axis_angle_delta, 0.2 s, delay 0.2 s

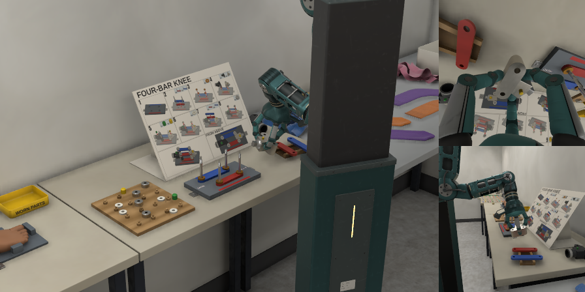R 317 67 78, 19 24 -95, -28 94 18, 35, tips 0 -25 151, 23 13 151, -22 13 152. Base. Camera -1654 836 1052, 87 -27 -42, -30 -95 -1

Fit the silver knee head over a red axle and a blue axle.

position: 3.4 3.8 1.4; rotation: 0.54 -0.11 -0.84 44.6; gripper: 2.0; thumb: 0.0 2.3 -1.1; index: -3.1 -1.4 -1.8; middle: 3.3 -1.7 -2.1
base: 0.0 0.0 0.0
